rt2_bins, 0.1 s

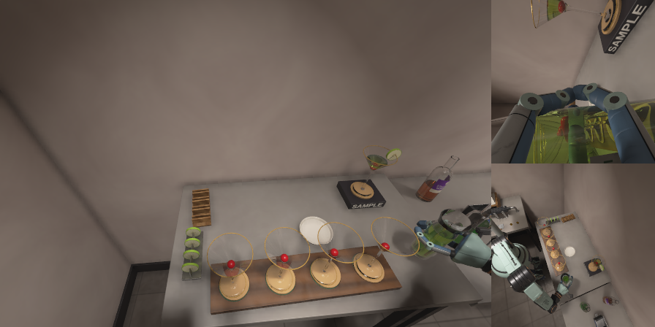R 399 -365 157, 84 53 -13, -30 24 -92, 5, tips 0 -3 144, 7 3 145, -18 11 142. Base. Camera 54 203 751, 75 -6 -66, -8 -100 0

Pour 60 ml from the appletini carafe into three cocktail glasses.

0 136 132 135 117 121 133 228 128 128 128 128 128 128 128 128 128 128 128 128
